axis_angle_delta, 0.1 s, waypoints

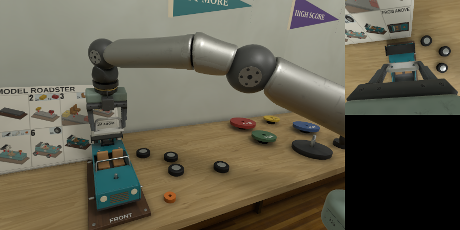R 766 -161 1020, 11 -21 -97, -88 -47 1, 83. Base. Camera 504 402 1250, 10 -95 -31, -99 -11 3

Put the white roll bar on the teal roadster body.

position: 0.3 0.3 -5.3; rotation: 0.28 -0.01 0.96 1.5; gripper: 7.4
base: 0.0 0.0 0.0
